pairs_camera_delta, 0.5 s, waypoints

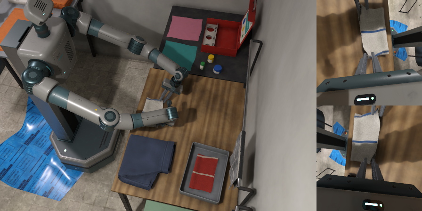R -13 111 1830, -33 25 91, 90 38 22, 18. L 29 -36 1925, -42 59 69, -90 -38 -22, 18. Base. Camera 2436, -2 -54 -84

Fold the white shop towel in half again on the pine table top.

R: position x=+11 y=-23 z=-41 rotation rx=-2.4 ry=+9.9 rz=-6.4 | L: position x=+11 y=-23 z=-41 rotation rx=-2.6 ry=+10.1 rz=-6.4 | base forward=+0 left=+0 turn_left=+0.0
